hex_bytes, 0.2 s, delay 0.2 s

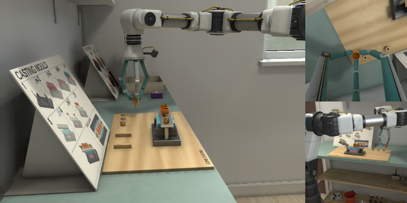R -71 251 1195, -1 100 0, -75 -1 -66, 21, tips 0 -17 199, 14 9 199, -15 9 199. Base. Camera 334, 0 22 98, 100 2 0

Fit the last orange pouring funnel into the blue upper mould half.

A1F8D074B800800800F65800800800800800800800800800800800800
